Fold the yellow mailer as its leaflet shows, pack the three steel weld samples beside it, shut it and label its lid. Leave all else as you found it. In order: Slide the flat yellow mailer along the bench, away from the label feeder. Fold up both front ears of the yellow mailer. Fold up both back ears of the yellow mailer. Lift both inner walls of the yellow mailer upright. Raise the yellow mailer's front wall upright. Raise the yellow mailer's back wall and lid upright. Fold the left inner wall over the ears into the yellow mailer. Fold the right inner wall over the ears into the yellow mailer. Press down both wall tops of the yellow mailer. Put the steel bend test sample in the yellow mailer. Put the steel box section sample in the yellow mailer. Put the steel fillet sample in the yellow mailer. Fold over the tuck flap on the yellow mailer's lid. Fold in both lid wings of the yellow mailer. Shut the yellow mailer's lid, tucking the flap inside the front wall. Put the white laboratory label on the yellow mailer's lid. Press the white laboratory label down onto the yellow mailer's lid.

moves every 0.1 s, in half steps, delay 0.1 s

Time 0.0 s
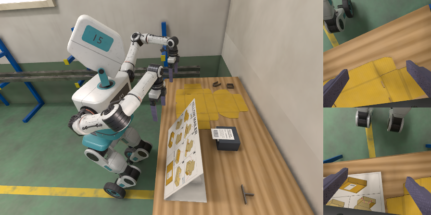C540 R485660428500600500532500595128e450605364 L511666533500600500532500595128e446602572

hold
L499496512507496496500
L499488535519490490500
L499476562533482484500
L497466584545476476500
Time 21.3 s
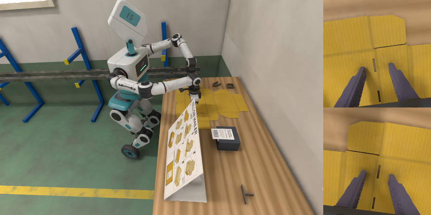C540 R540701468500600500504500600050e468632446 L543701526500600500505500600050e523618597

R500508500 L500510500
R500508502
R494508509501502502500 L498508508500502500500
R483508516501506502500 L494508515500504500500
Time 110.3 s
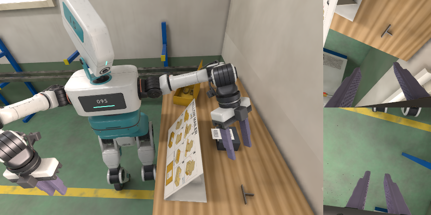C540 R399643311500600500600500504030e337592352 L558623332526589463583500556072e556597424

B508500501
hold
hold
hold
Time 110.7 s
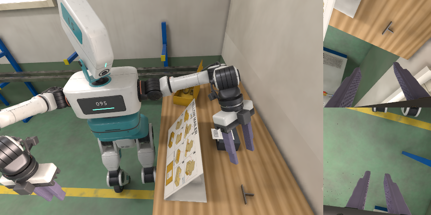C540 R400643309500600500600500504030e338592347 L558623330526589463583500556072e557597420

hold
hold
hold
L512526501501490502464
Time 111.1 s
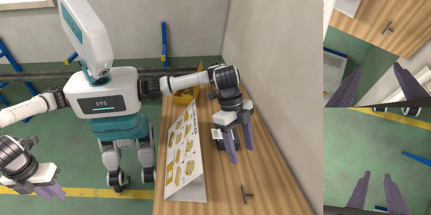C540 R400643309500600500600500504030e338592347 L558623330526589462583500556072e557597420

L525558498503476505500e506530491
L540592498506462510500e507540487
L550614498507452512500e505532489
L554622499507448512500e502522484
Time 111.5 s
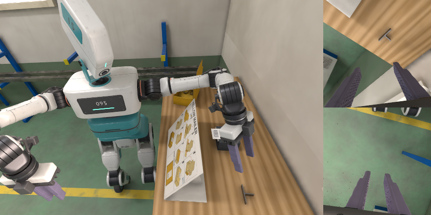C540 R400643309500600500600500504030e338592347 L565638330528592471569502573061e558602418

L554622499507448512500e501518482
L552622499505448512500e499516471
L550624498506450510500
L542626498506456510500
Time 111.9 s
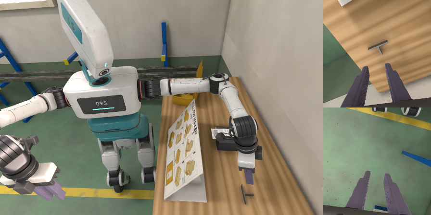C540 R400643309500600500600500504030e338592347 L576665329527595488535502594036e558606413

L531622500504464507500
L516590500501478504500
L504554499500490502500
L499522498
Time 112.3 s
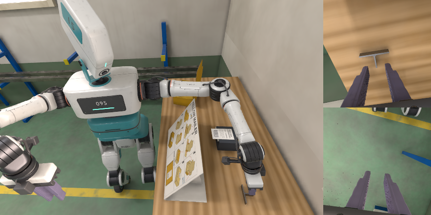C540 R400643308500600500600500504030e338592347 L582687330524597497513500599036e556609405

hold
hold
hold
L503516497
